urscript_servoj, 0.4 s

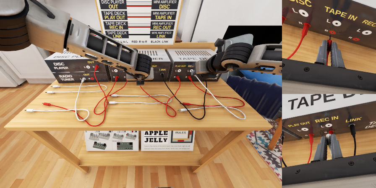R joints 114 60 -118 108 -122 48 61, 576 -278 85, 74 4 -67, 5 -100 0, 11. L joints 116 3 -127 88 -112 56 102, 582 1 46, 71 4 -71, 6 -100 -1, 10. Torso joints 222. Base. Head -1 41. Camera 125 -1 343, 75 -1 -66, -2 -100 0
servoj([1.9933, 1.0404, -2.0673, 1.8817, -2.1234, 0.8414, 1.0619]) # right
rq_move(230) # right
servoj([2.0194, 0.0440, -2.2205, 1.5405, -1.9615, 0.9809, 1.7726]) # left
rq_move(231) # left
set_torso([0.222])
set_base([0.000, 0.000, 0.0000])
set_head([-0.0168, 0.7154])

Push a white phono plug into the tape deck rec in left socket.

servoj([2.0066, 1.0033, -2.1039, 1.8777, -2.1769, 0.8662, 1.1766]) # right
rq_move(255) # right
servoj([2.0104, 0.0654, -2.2289, 1.5476, -1.9904, 0.9278, 1.7343]) # left
rq_move(255) # left
set_base([0.000, 0.000, 0.0001])
set_head([-0.0138, 0.7132])
